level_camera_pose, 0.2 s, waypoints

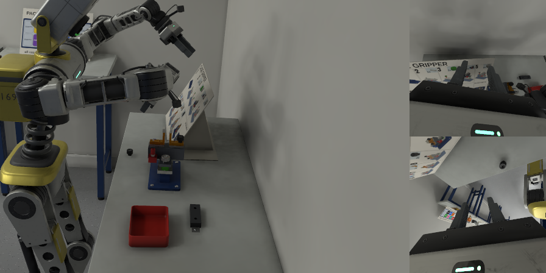R -158 610 1560, -37 75 55, -38 42 -82, 44. L -18 431 1667, 76 64 -14, -19 0 -98, 45. Base. Camera 821, 4 42 91, 100 -8 0
R460652640463575555462542418044 L495608667576564486481500402045 B500500500

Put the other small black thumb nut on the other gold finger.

R454652646460564565477562425044
